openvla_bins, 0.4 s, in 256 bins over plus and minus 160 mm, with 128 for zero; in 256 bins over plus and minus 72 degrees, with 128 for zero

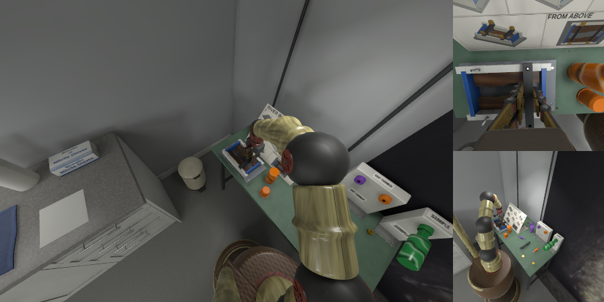R 150 49 917, 0 55 84, 60 66 -44, 19. Base. Camera 877, 0 -55 -84

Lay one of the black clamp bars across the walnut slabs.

128 131 133 128 128 128 1 128 128 128
